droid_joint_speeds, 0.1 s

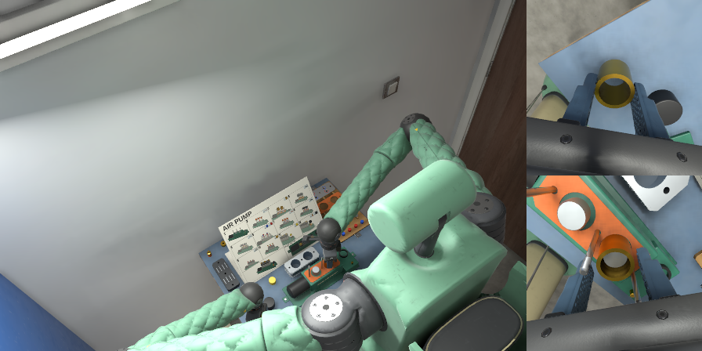R joints 73 33 -115 129 -124 74 44, 443 -35 107, -1 0 -100, 86 -50 0, 49. L joints 71 66 -121 130 -133 61 -51, 423 316 49, 0 0 -100, 77 -64 0, 38. Torso joints 897. Base. Camera -205 496 1636, 58 -28 -76, -53 -84 -10

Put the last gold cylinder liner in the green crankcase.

[0.21, 0.09, 0.07, 0.11, 0.25, 0.03, -0.17, 0.55, 0.13, -0.09, 0.02, 0.14, 0.10, 0.15, 0.45, 0.70, 0.007, 0.000, 0.000, 0.00]
